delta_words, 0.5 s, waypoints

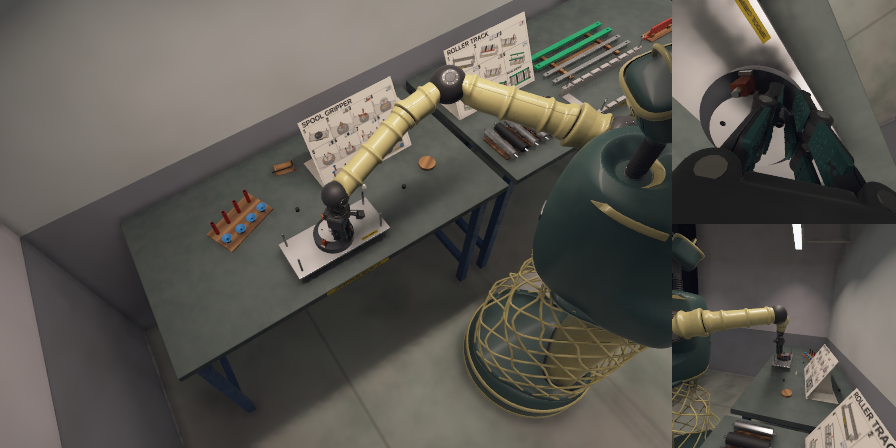R -121 1330 840, -1 100 1, -34 1 -94, 14. Base. Camera 2289, -9 83 55, 99 11 0

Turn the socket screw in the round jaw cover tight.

R left 2 away 11 ccw 42 close 14
